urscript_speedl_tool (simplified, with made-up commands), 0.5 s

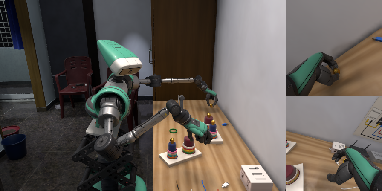R 233 546 926, 9 95 29, 96 0 -29, 47, tips 15 16 125, 24 77 126, 6 78 125, -10 40 66, -22 39 59. L 500 670 1653, 1 100 0, -100 1 2, 15, tips 16 -32 124, 24 -61 125, 7 -62 125, -10 -43 56, -22 -42 51. Base. Camera 742, -1 33 94, 100 4 0

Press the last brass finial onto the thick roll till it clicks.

right: speedl(in_tool([-0.074, 0.110, 0.007, -0.41, 0.22, 1.08]), a=5)
right: rq_move(131)
right: set_thumb([0.000, 0.000, 0.000])
right: set_index([0.000, 0.000, 0.000])
right: set_middle([0.000, 0.000, 0.000])
right: set_ring([0.000, 0.000, 0.000])
right: set_little([0.000, 0.000, 0.000])
left: speedl(in_tool([0.183, 0.080, -0.112, -0.01, 0.00, 0.33]), a=5)
left: rq_move(255)
left: set_thumb([0.000, 0.000, 0.000])
left: set_index([0.000, 0.000, 0.000])
left: set_middle([0.000, 0.000, 0.000])
left: set_ring([0.000, 0.000, 0.000])
left: set_little([0.000, 0.000, 0.000])
set_base([0.000, 0.000, 0.000])
